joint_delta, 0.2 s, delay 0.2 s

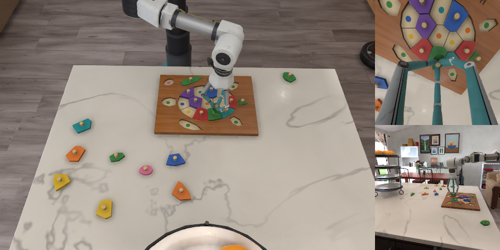R joints 82 78 -87 80 93 -89 -20, 471 -645 75, -7 7 -100, 93 38 -4, 8, tips 0 -9 198, 9 5 199, -10 5 198. Torso joints 446. Base. Camera 697 -1412 1013, -25 55 -80, 91 41 0

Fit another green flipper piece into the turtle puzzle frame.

R514338469291485498193504t500516494i477487489m522488490 T499 B500500500
